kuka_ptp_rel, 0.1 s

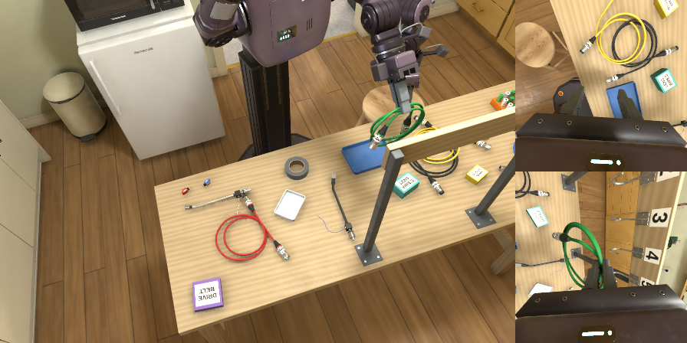R joints 141 3 -116 91 -68 9 -88, 581 15 410, 66 -7 -75, 74 -8 67, 6. L joints 128 48 -126 127 -75 9 -142, 403 231 193, 8 12 -99, 83 -56 0, 58. Torso joints 740. Base. Camera 1007 -521 1091, -54 20 -82, 47 88 -10

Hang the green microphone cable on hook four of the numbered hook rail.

R: PTP_REL {A1 -0.76, A2 -0.18, A3 -0.80, A4 -1.78, A5 0.65, A6 -0.03, A7 -1.40}
R: GRIP(0.7)
